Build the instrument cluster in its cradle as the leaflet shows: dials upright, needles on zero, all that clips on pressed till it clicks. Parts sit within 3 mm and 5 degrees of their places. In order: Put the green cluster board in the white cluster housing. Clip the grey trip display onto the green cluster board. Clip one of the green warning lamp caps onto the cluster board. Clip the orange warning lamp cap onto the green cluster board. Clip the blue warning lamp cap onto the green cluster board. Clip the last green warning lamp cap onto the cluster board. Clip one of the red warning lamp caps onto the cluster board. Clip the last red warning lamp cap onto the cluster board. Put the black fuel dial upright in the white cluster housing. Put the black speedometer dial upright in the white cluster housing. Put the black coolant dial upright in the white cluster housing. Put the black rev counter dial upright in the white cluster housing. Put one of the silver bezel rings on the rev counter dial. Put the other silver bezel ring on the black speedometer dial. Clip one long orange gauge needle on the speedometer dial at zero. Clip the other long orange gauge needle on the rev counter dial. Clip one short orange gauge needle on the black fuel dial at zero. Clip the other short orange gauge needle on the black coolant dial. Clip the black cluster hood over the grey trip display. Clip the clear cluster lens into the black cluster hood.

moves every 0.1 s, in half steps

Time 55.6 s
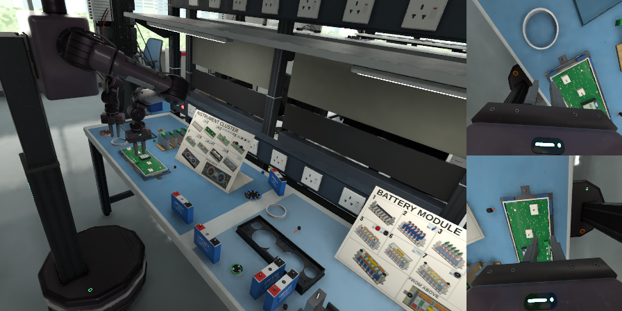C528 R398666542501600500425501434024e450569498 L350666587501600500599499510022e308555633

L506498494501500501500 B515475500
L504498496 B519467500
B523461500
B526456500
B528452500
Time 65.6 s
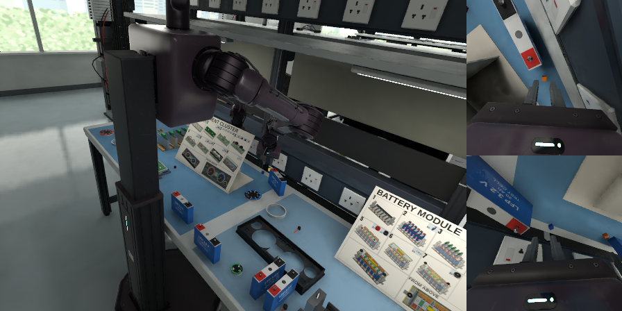C528 R556668548513591539405500531024e561572453 L512673592497599513599500517022e447569586

L500564497
L499562499
L499552499
L497540497
L497522497
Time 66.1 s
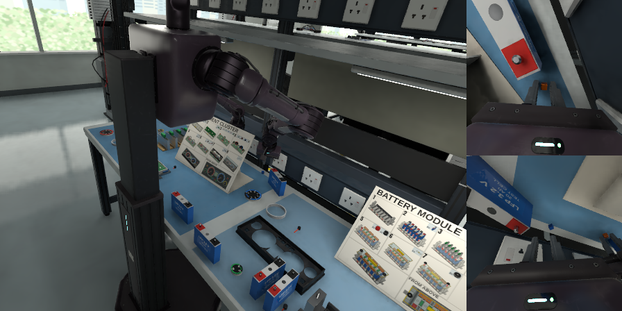C528 R556668548513591539405500531024e561572453 L511688592498599513598500517022e451576580

L499506499
hold
hold
L499498499500500500478
hold
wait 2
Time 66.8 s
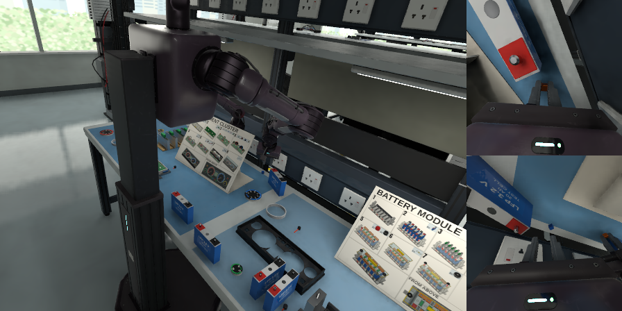C528 R556668548513591539405500531024e561572453 L512688592498599513598500517012e452577580

hold
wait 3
R500498497 L497472497
R503500497 L497444497
L497432500e491466525
L496432501
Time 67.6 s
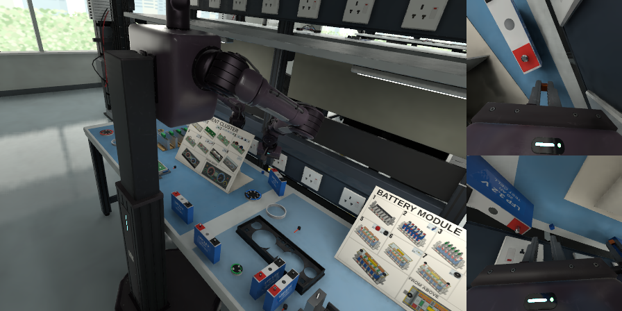C528 R557668548513591539405500531024e561572453 L512679592498599514598499517012e448572584

L490428507499496501500
L484428510497494500500
L487454507499496499500
hold
L499498499
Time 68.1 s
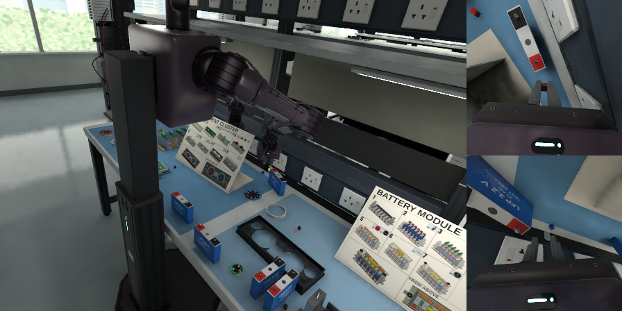C528 R556668548513591539405500531024e561572453 L509665594498599513598499520012e443566589

R500498497 L500498497
R499502499
R497516503500502500500
R494534508
R493540513500502500500
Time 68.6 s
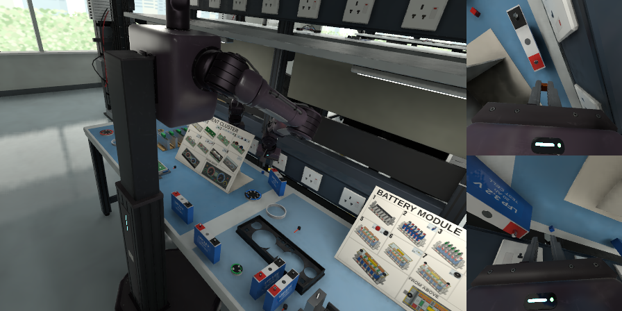C528 R556672549513591539405500532024e559574455 L509665593498599513598499520012e443566589

R491536514
R490528518
R490524521
R490520524
R490518521
